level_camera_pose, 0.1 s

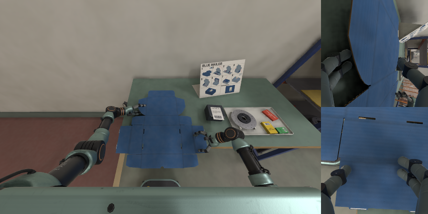R 255 718 264, -54 83 13, -11 -23 97, 80, tips 0 -50 146, 12 48 147, -12 48 147. L -149 687 525, 78 42 46, 47 -88 0, 79, tips 0 49 145, 12 -47 147, -12 -48 147. Base. Head 0 52. Camera 1544, 0 78 62, 100 0 0
R564679316446583513489477597080t500500500i500500500m500500500 L463672381578542546547412500079t500500500i500500500m500500500 B500500500 E500500

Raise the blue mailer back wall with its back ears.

R560678320442581506490485598080m500499500 L466672382579542545547412499080 E499500
